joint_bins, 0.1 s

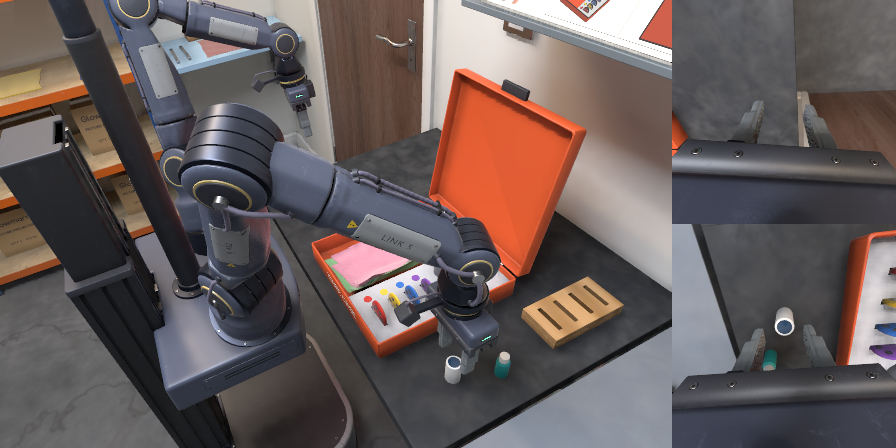R joints 61 7 27 109 -25 55 -21, 322 -448 75, 0 0 -100, 0 100 0, 46. L joints -39 1 -39 115 -16 62 -3, 361 249 143, 7 -9 -99, 17 98 -8, 47. Torso joints 422. Base. Camera 28 -776 725, 26 71 -65, 90 -43 -10

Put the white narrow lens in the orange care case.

128 128 128 128 128 128 128 106 133 127 125 124 124 133 131 110 128 128 128 128
